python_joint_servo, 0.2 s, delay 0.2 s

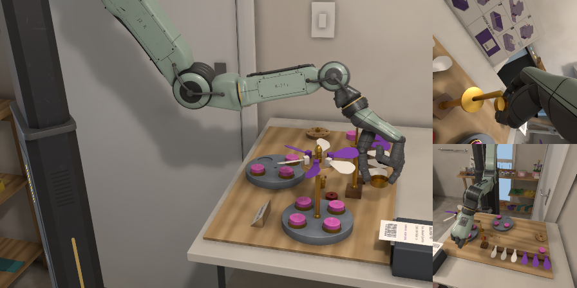R joints 38 26 75 -19 -66 -2, 564 -461 967, -24 -24 -94, 76 -65 -3, 22, tips 20 27 148, 20 84 150, 8 52 81, -13 49 73. Torso joints 801. Base. Camera -269 -1365 1622, 38 83 -42, 90 -44 -6
arm.servo_j([0.662, 0.446, 1.316, -0.337, -1.149, -0.036])
arm.gripper.move(0.022)
arm.move_thumb(0.020, 0.027, 0.148)
arm.move_index(0.020, 0.084, 0.150)
arm.move_middle(0.008, 0.052, 0.081)
arm.move_ring(-0.013, 0.049, 0.073)
torso.move(0.801)
base.move(0.000, 0.000, 0.000)

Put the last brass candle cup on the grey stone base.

arm.servo_j([0.592, 0.373, 1.651, -0.355, -1.417, -0.094])
arm.gripper.move(0.007)
arm.move_thumb(0.020, 0.036, 0.147)
arm.move_index(0.021, 0.075, 0.149)
arm.move_middle(0.008, 0.053, 0.077)
arm.move_ring(-0.013, 0.050, 0.069)
